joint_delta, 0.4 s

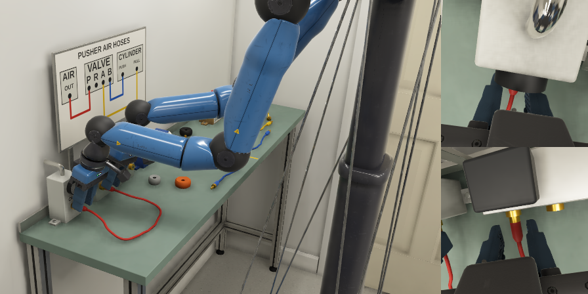R joints -42 30 56 -3 -66 45, 539 182 61, 29 19 -94, 0 -98 -20, 30. L joints 12 8 90 2 -82 -13, 539 309 61, 27 3 -96, 0 -100 -3, 30. Torso joints 820. Base. Camera -248 1284 775, 35 -84 -40, -91 -41 6

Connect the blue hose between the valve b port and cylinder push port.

R499425722496348532500 L488464648490390553500 B500500500
